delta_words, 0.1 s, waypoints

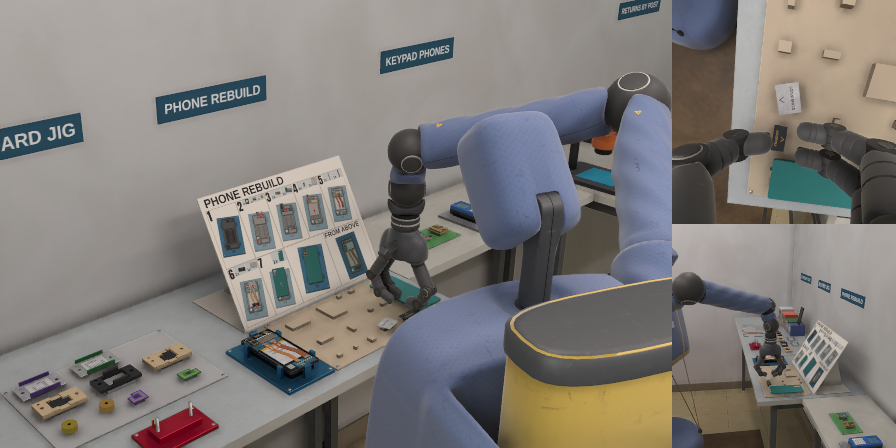R 149 888 1630, 0 100 0, -75 0 66, 24, tips 0 -24 159, 15 23 160, -15 23 160. Base. Camera 935, 0 40 92, 100 -1 0

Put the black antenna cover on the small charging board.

R right 12 down 18 away 7 cw 5 open 1t500500500i500501501m500500500 B500501500
